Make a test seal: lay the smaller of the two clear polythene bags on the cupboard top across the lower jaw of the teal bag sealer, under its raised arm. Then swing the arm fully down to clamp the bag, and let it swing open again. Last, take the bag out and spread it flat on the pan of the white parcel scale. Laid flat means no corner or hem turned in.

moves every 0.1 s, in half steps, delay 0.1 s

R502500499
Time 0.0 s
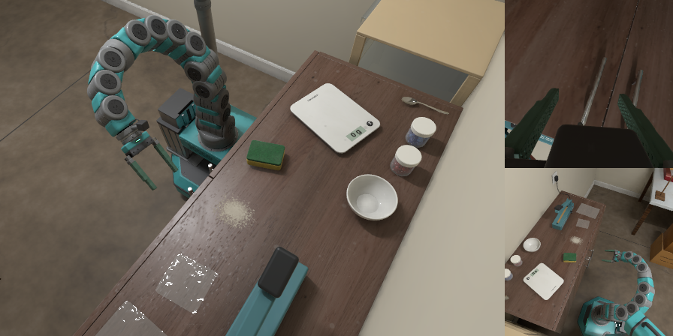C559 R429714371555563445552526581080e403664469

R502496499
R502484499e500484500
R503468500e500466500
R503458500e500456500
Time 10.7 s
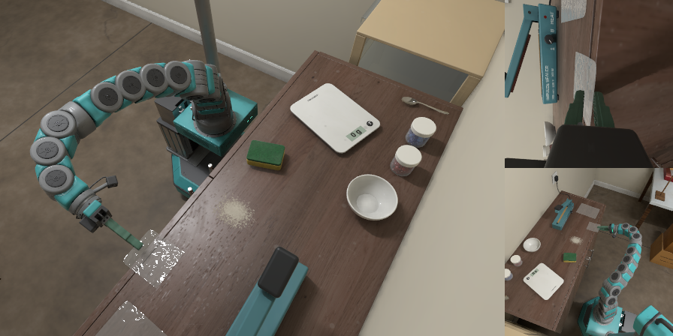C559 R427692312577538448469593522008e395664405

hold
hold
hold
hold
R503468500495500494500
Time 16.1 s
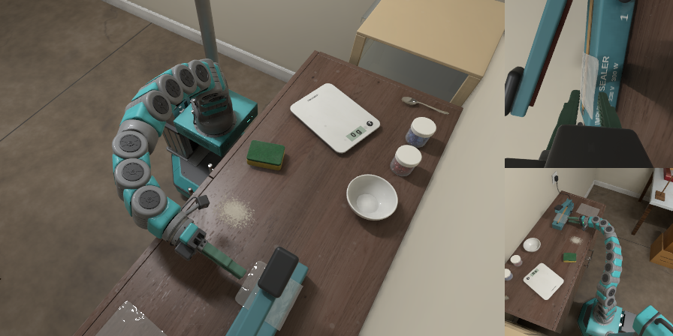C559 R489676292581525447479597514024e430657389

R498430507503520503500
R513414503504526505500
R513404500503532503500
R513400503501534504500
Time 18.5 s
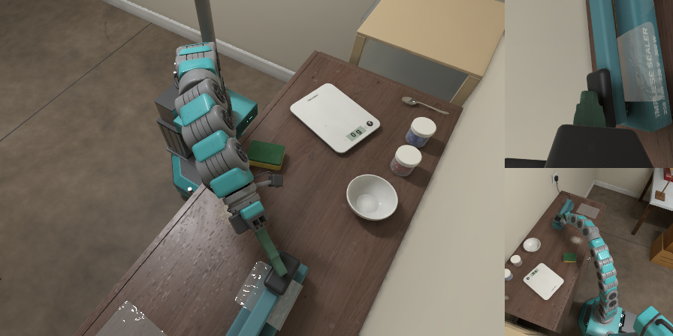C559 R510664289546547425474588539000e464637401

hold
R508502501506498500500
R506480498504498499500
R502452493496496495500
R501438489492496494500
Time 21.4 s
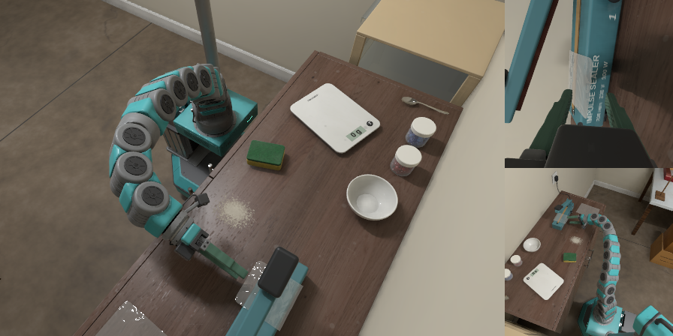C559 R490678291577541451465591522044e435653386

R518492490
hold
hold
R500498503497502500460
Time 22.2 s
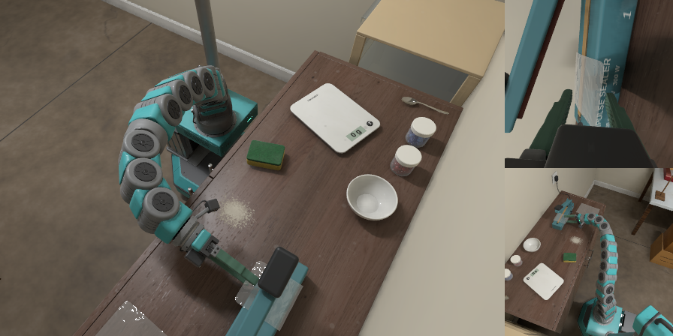C559 R495677288578538450468593520041e437655384

hold
hold
hold
hold
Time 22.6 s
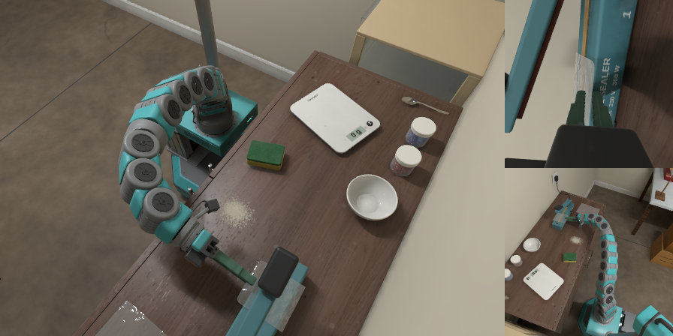C559 R495677288578538450468593520005e437655384

hold
hold
hold
R489472512496500493500
R475448526494498490500
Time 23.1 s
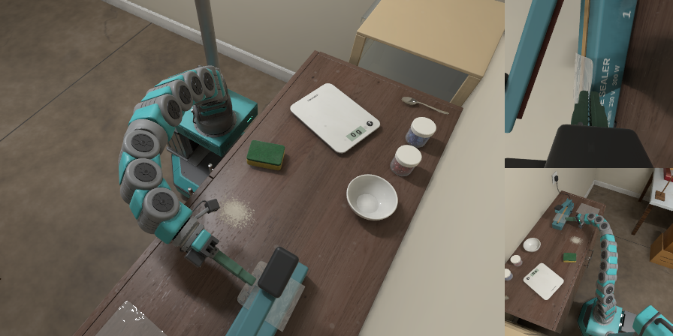C559 R495677288578537450469593520002e437655384

R467436551495494494500
R468436571500492500500
R478444586505490506500
R492454596507484512500
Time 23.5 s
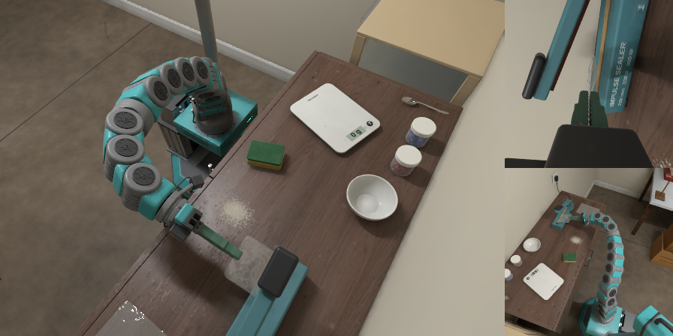C559 R488664300581533452471594517002e430649393

R518472600507476515500
R544486599506470516500
R557492599506468516500
R560494599507468515500
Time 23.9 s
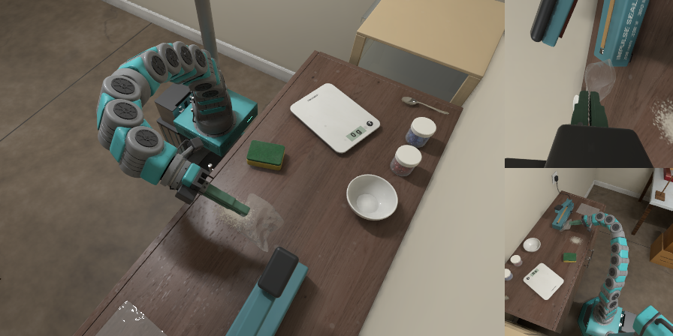C559 R494659322584544467459590514002e430639404

R561498598507468515500
R563498596504468515500
R561498595502470512500
R561498598501470510500
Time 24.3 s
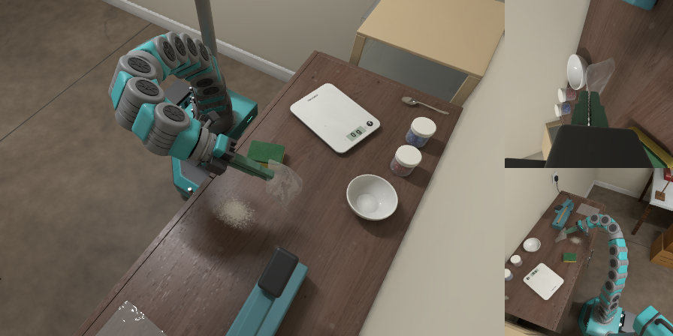C559 R507658342584553488447585507002e436633408

R561498598501468510500
R560500596501468510500
R558500595501470510500e548480520
R560500596501470510500
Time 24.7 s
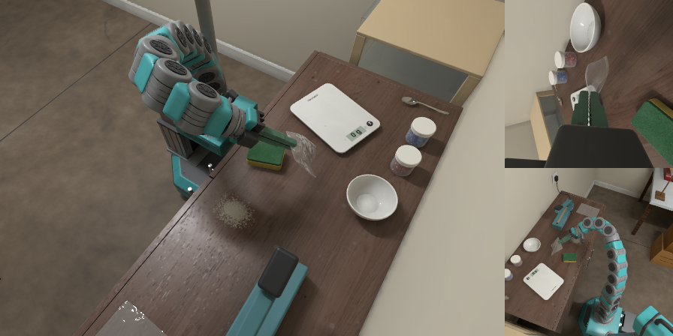C559 R521658363581559506441581494002e443629414

R558500595501470510500
R560500593501470507500
R558502595501470504500
R558504597500470503500
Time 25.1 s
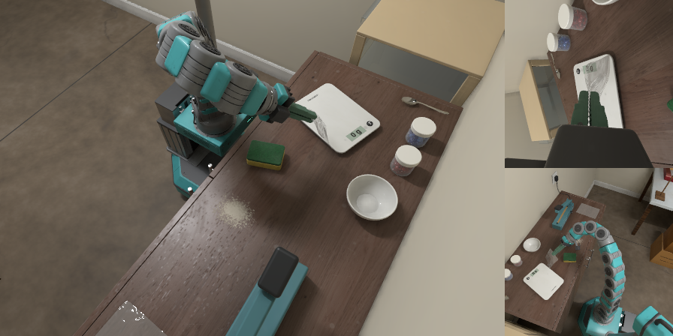C559 R534659383574564522439577481002e454625419

R558504597500470503500
R557508593501470502500
R555514587502470499500
R550522578503472495500
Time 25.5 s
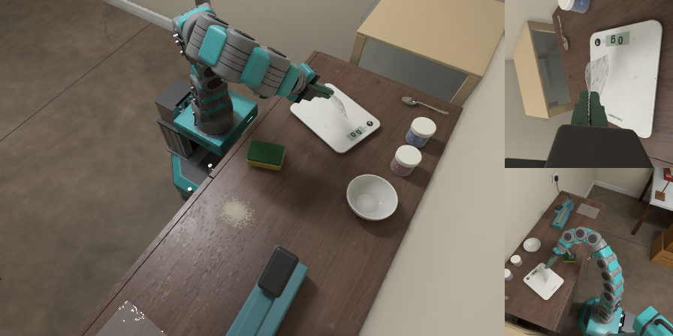C559 R547660404566565538443576468002e463624424

R530540548510480487500
R509558516516486479500
R486564493515492480500e475538464
R473562481508498488500
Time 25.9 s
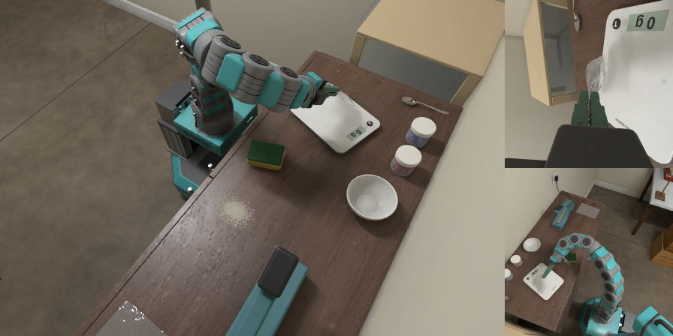C559 R552671412567553552458585468002e465629422

R468554477505500493500
R471546478505500496500
R479534484
R485522492500500500500
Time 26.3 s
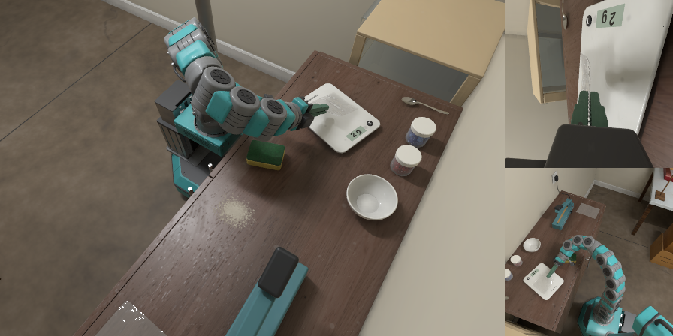C559 R546682407570547554463588472002e459635415

R493510498
R497502500
hold
hold
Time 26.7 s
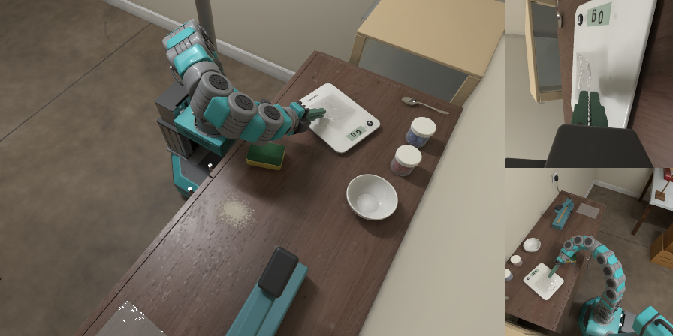C559 R545684407570547554463588471002e458637414

hold
hold
R499500498
hold
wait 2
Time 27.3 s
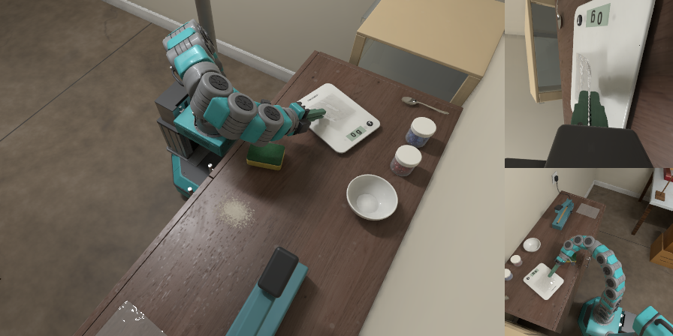C559 R544684406570547554463588472002e458637414

R498500501500500500511
hold
hold
hold
hold
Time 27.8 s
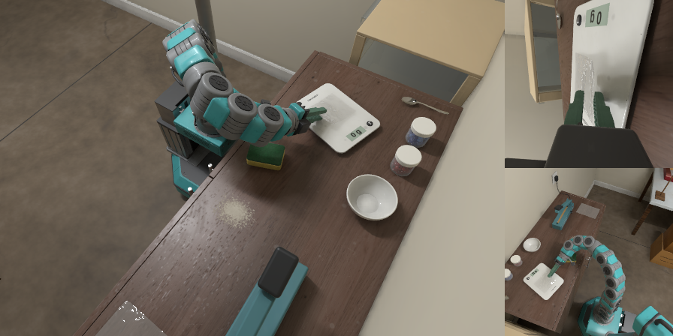C559 R544684406570547554463588472013e458637414

hold
R489498493
R476496484
R465490474
R460480471
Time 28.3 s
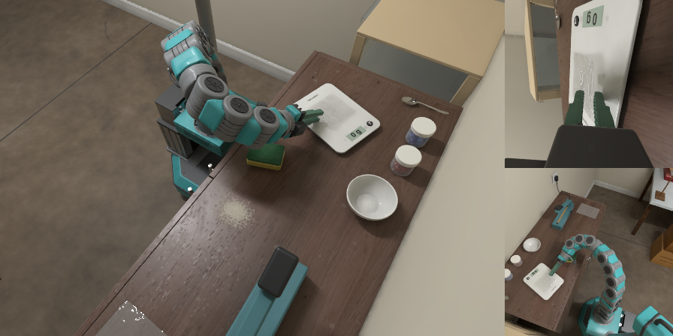C559 R541684404570547554462588472013e456637413

R468458477497510503500
R480436485495522507540
R486424493494526508540
R488426492495526507540
